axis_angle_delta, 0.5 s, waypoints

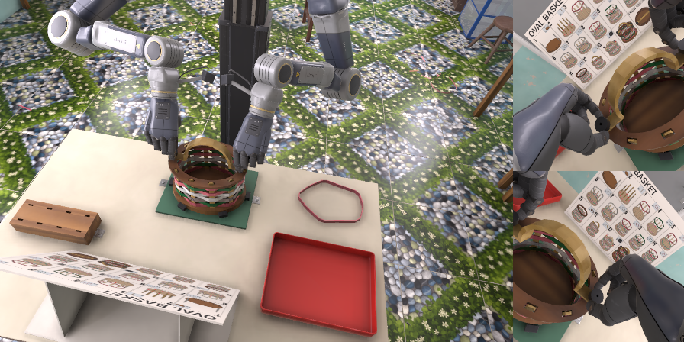R 415 -87 152, 0 -1 -100, 99 16 0, 9, tips 16 31 124, 16 65 125, 6 43 70, -10 40 62, -21 39 56. L 417 96 152, 0 -1 -100, -98 20 0, 9, tips 14 -30 124, 16 -65 125, 6 -44 69, -10 -40 61, -21 -40 55. Base. Camera 977 170 813, -63 -5 -77, -16 98 7

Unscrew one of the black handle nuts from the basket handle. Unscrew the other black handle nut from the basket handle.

right position: 0.0 -0.1 0.0; rotation: 0.01 0.01 1.00 44.9; gripper: 0.0; thumb: 0.0 1.2 -0.4; index: 0.2 -1.4 -0.4; middle: 0.0 0.0 -0.5; ring: 0.0 0.1 -0.4; little: 0.0 0.1 -0.4
left position: 0.1 0.0 0.0; rotation: 0.01 0.00 1.00 45.0; gripper: 0.0; thumb: 0.4 -1.4 -0.4; index: 0.1 1.1 -0.4; middle: 0.0 0.0 -0.5; ring: 0.0 0.0 -0.3; little: 0.0 0.0 -0.3
base: 0.0 0.0 0.0
